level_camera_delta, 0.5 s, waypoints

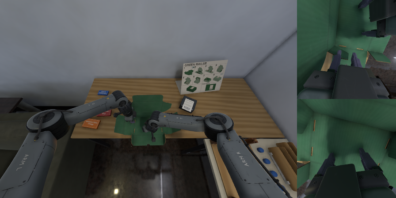R -1 810 242, -11 97 23, 91 0 42, 80. L -122 738 286, 11 99 1, 1 0 -100, 34. Base. Head 0 57. Camera 828, 0 84 54, 100 0 0

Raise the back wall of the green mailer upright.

R501510499501500500501 L500505498500500497501 B500500500 E501500
